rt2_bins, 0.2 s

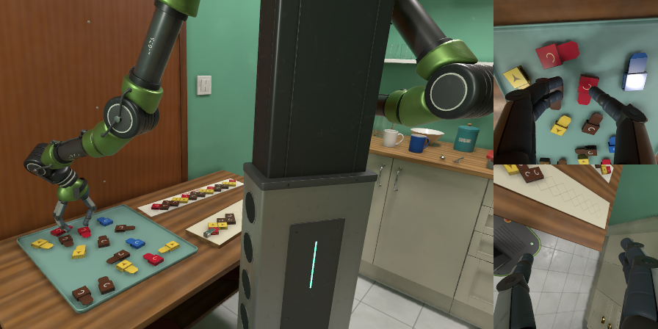R 202 -177 244, 56 0 -83, 72 -49 49, 126, tips 0 -75 146, 12 74 147, -12 74 147. L 360 544 42, -2 3 -100, 42 -91 -4, 39, tips 0 28 145, 12 -28 147, -12 -27 147. Base. Camera -675 320 570, 90 -30 -31, -30 -95 5

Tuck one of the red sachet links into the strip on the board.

0 128 128 128 128 128 128 0 128 128 128 128 128 128 128 128 128 129 125 129 126 127 128 176 128 128 128 128 128 128 128 128 128 128 128 128
